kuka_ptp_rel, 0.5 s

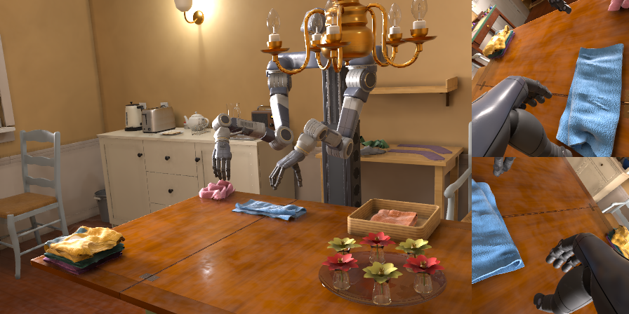R joints -26 38 50 82 3 -88 -59, 563 -170 901, 0 0 -100, 80 60 0, 49, tips 15 15 125, 21 79 125, 4 79 126, -13 80 122, -28 82 110. L joints -19 28 26 84 17 -86 -51, 540 112 885, 0 -1 -100, -69 73 -1, 85, tips 15 3 125, 21 -97 126, 4 -97 125, -13 -98 121, -27 -95 107. Torso joints 628. Base. Camera 2021 1115 1362, -75 -63 -19, -63 77 -7

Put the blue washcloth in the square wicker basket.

R: GRIP(49.6)
L: PTP_REL {A1 0.64, A2 2.18, A3 -2.66, A4 -6.89, A5 5.00, A6 -2.00, A7 -11.56}
